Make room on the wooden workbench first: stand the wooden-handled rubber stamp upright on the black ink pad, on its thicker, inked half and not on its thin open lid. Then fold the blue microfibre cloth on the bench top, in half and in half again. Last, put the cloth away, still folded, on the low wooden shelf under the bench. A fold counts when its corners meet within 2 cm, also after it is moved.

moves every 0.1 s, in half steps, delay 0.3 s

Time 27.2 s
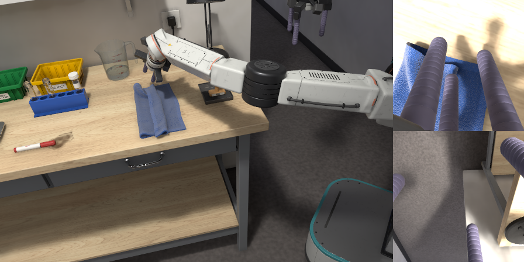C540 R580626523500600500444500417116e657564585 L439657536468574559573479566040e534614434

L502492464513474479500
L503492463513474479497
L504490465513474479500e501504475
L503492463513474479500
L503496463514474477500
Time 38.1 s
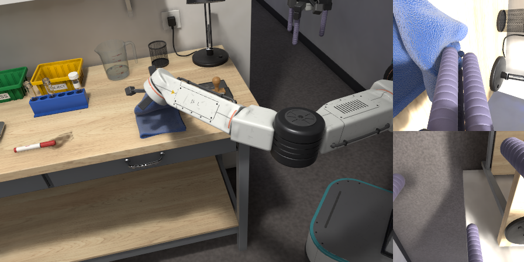C540 R580626523500600500444500417116e657564585 L448653492474557578482418555009e544618384

L517542459505500503500
L516540464504500501500
L513530473
L510516484500500500515
L505504496
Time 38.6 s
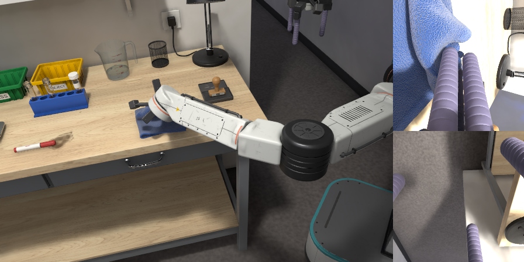C540 R580626523500600500444500417116e657564585 L450662484473554580483416551009e548623376

L500496506500500500531
L499490509
L500490508500500500515
L502490506
L503490503
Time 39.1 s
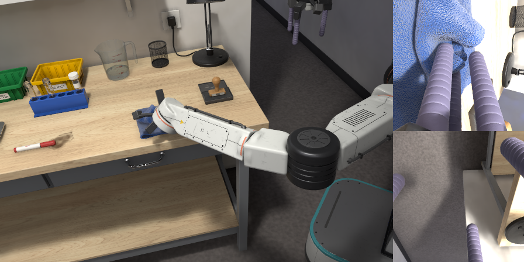C540 R580626523500600500444500417116e657564585 L452666481472553580483415550035e550624374

L504482501
L504470499500500500504
L503450495498496499500
L503436495497490497500
L503452503496480493500
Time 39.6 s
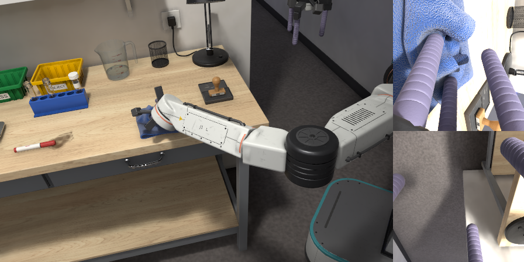C540 R580626523500600500444500417116e657564585 L451664482473553580483415550050e550624374

L502478512495472489495
L497490518495468489500
L497494518493466490492
L499494517493466490500
L500492515495468489500e487478525
